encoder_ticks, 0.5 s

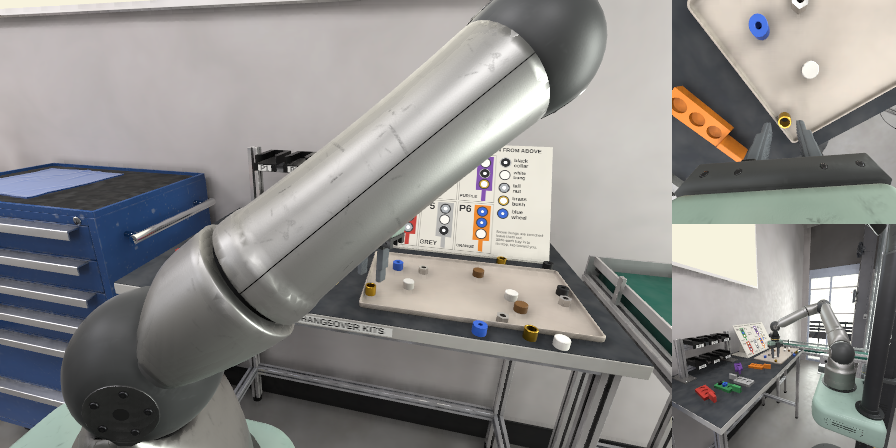R joints 70 51 76 115 -56 64 -120, 477 -123 54, 0 0 -100, -49 -87 0, 35. Torso joints 482. Base. Camera -149 -199 385, 91 22 -35, 24 -97 1
2846,2623,2910,3352,1406,2776,688,35,482,0,0,2048

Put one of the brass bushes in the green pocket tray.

2831,2650,2881,3364,1366,2752,713,35,483,0,0,2048
